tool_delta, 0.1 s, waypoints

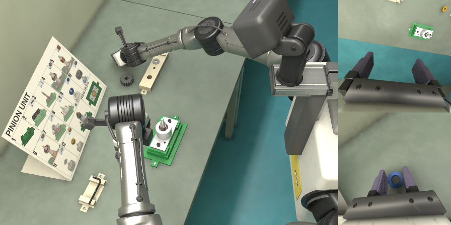R -289 1248 1138, -49 63 60, 77 0 64, 38. L -143 886 500, -4 100 8, 34 -6 94, 94. Base. Camera 1285, -5 83 56, 100 6 0

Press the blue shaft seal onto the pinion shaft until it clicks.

R501491454499500501462 L500501500 B500500500
